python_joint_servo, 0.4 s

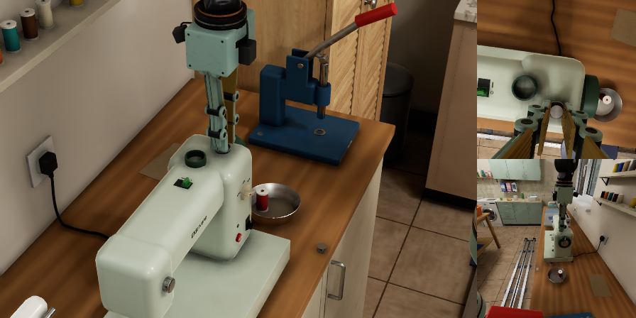R joints -32 28 113 0 38 32, 600 364 314, 0 0 -100, 0 -100 0, 19. Torso joints 275. Base. Camera 72 1472 1165, 33 -73 -59, -91 -41 0
arm.servo_j([-0.566, 0.497, 1.974, 0.006, 0.672, 0.566])
arm.gripper.move(0.019)
torso.move(0.275)
base.move(0.000, 0.000, 0.000)

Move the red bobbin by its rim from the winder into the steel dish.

arm.servo_j([-0.566, 0.478, 1.961, 0.006, 0.703, 0.566])
arm.gripper.move(0.000)
